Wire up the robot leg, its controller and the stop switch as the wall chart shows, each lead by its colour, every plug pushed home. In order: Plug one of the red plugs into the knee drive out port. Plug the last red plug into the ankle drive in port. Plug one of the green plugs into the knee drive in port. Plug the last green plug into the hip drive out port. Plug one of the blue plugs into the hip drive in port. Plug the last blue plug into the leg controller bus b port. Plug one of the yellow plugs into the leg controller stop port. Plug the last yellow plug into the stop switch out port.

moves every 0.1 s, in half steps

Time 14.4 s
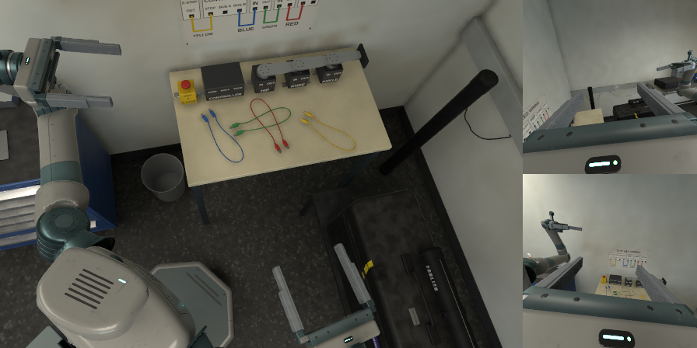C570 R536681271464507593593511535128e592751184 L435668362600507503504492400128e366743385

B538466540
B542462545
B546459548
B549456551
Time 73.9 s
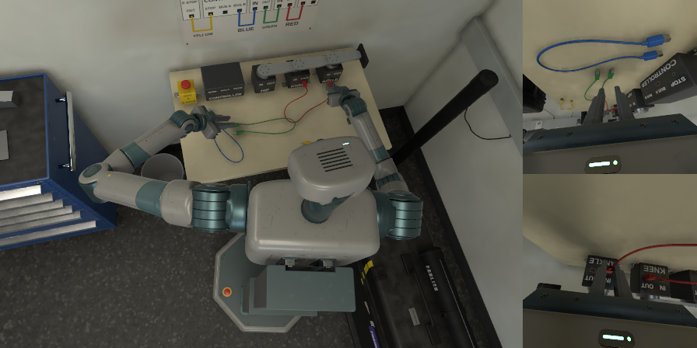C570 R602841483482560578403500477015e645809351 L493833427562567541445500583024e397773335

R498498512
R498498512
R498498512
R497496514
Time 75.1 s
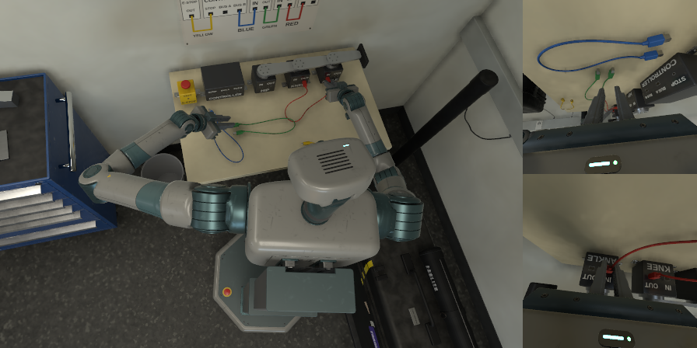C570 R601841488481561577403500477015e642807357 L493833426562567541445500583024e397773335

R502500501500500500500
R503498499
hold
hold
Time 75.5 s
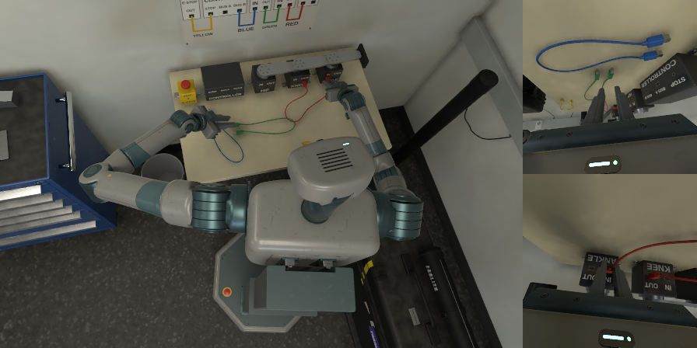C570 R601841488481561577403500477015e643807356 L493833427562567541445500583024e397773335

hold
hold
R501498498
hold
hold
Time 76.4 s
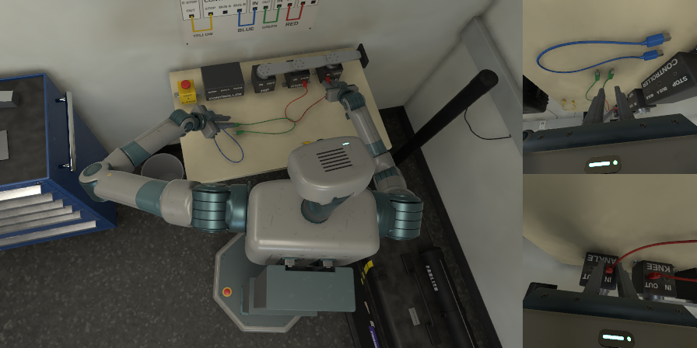C570 R601841488481561577403500477028e643807356 L493834427564567538448500586024e397773336

L506530517500542500500
L510544519500544500500
R501496498 L512554516500538500500
R502490492502500501500 L513556510
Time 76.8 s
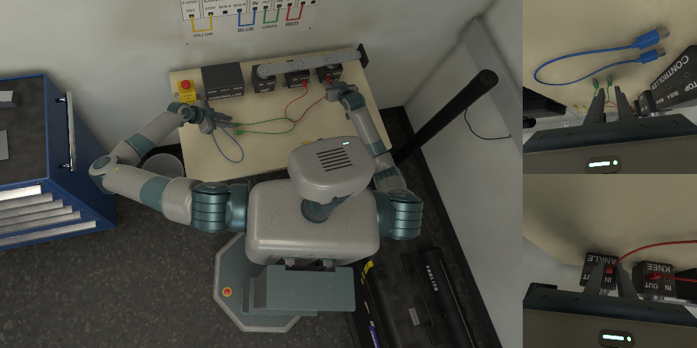C570 R601841488482561577403500477028e643807356 L494841430570567523468501595024e402776343

R504478484 L511552504502512501500
R509456464502498501500 L507538499
R509436443501496503500 L504526497502502501476
R502424419499488506500
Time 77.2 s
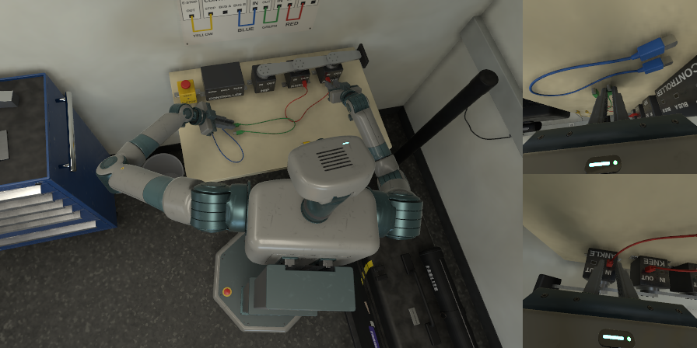C570 R602834482480560577403499476028e646807353 L495847431571567521472500596012e406780345

R490422400498478512500
R478424389493466517500
R468430381490458522500
R464432376486454524500
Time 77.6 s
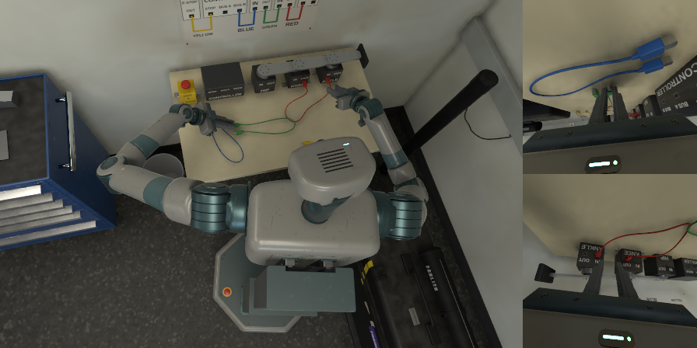C570 R599824468466560572407492463028e660804345 L495847431571567521472500596012e406780345

R460436375485452523500
R462436380485452523500
R463442390486456522500
R471454413488464516500
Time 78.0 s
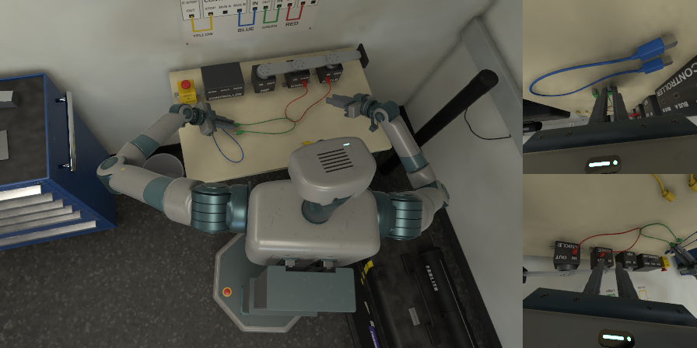C570 R594815449443560556421478443028e674795340 L495847431571567521472500596012e406780345

R480466438491474511500
R488480464
hold
hold
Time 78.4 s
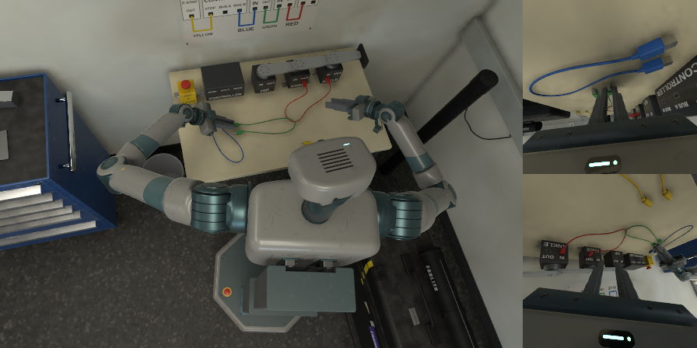C570 R591811442435559547429473436028e678792339 L495847431571567521472500596012e406780345

hold
hold
R496500500499498502500 L501494498
R488502500498494503500 L501478498
R474508501494488506500 L507450499502502501500
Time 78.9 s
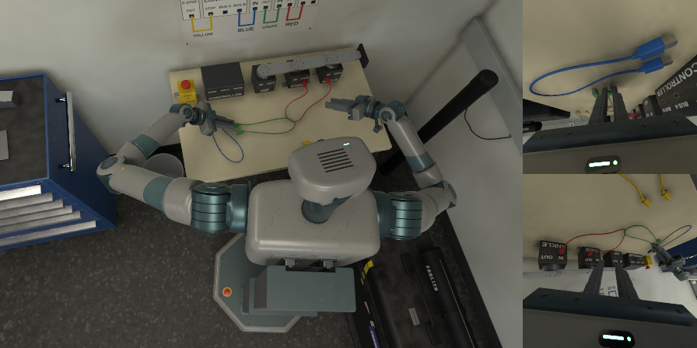C570 R590811442434559546430472435028e678792340 L496847431571567521472500596012e406780345

R461514501493480508500 L517424503508506502500
R451518502492476509500 L544416507520516505500
R448518503492474509500 L571426512531526506500
R457514503493480508500 L599442519544536507500
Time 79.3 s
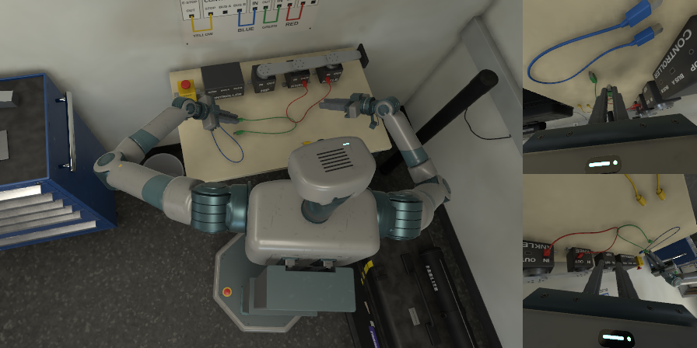C570 R584814442426557536439466429028e674793345 L501835432571567522478491597012e405777348

R469510501495486504500 L617456524552542506500e552524554
R484506500498492503500 L629462527560544504500e562532558
R492502498499496502500 L634466527562546500500
L637468526563546494500
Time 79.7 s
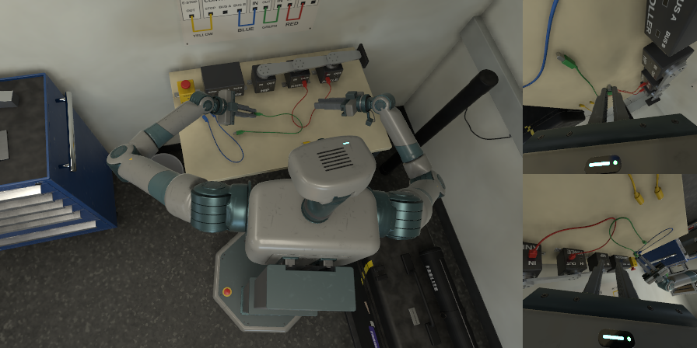C570 R580815443423556530444463426028e670794348 L520829436575562524502462593012e413781356

L636468528562548491500
L636470528562548487500
R501498498 L633470529562546484500
L634470527559546480500
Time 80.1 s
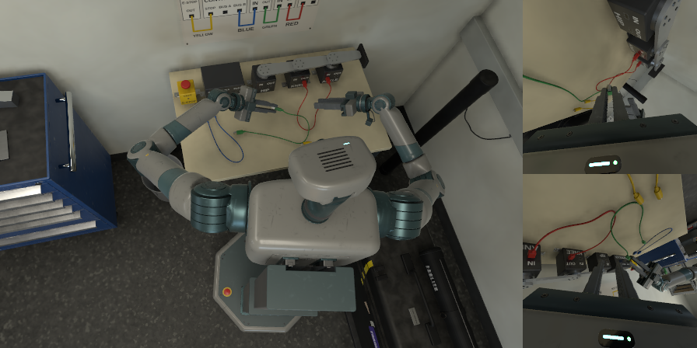C570 R580815443423556530444463426028e670794348 L541825441584550521521434572012e427789364

L631470528559546476500
L628470526556544474500
L615474523549540475500
L590478519538532478500
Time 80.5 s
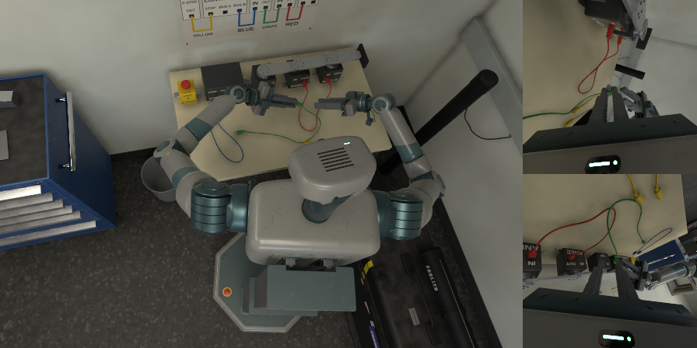C570 R580815443423556530444463426028e670794348 L561821446594533512525413543012e446797370

L562484512525522484500
L534488505515512490500
hold
hold
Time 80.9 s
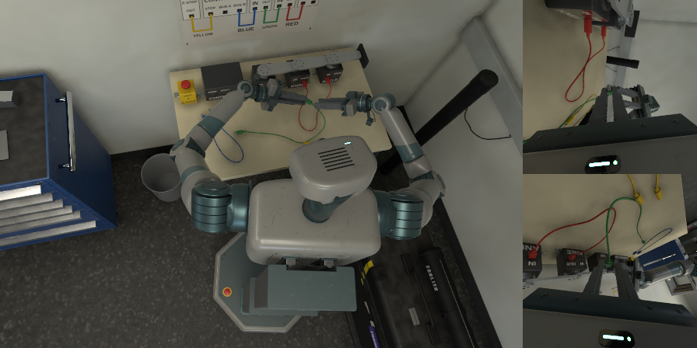C570 R580815443423556530445463426028e670794348 L569819448597525506522407530012e457799373

hold
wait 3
R497498498 L497498496
L496498495
hold
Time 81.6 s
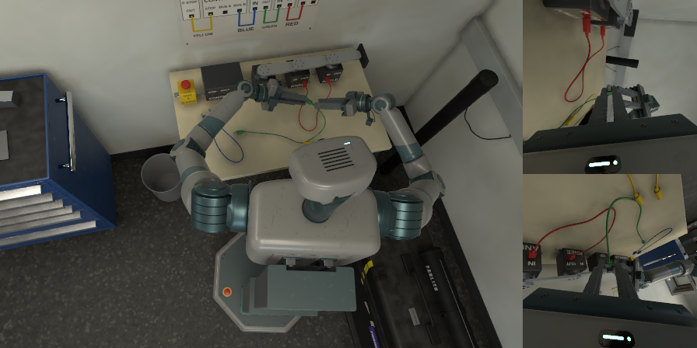C570 R580815443423556530445463426028e670794348 L569819448597525506522407530012e457799373

L497498498
hold
hold
R490504501
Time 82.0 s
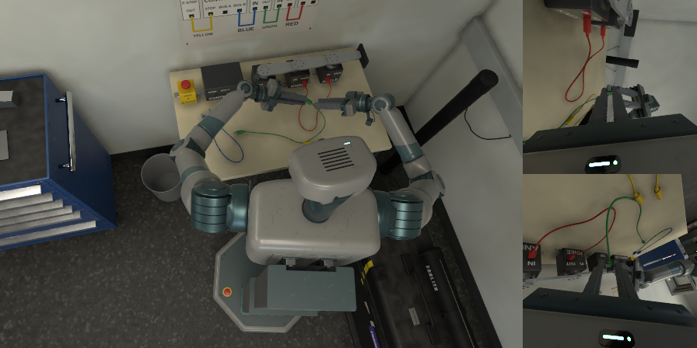C570 R580815443423556530445463426028e670794348 L569819448597525506522407530012e457799373

R481512505
R469524510499498497500
R462530515
R464526514
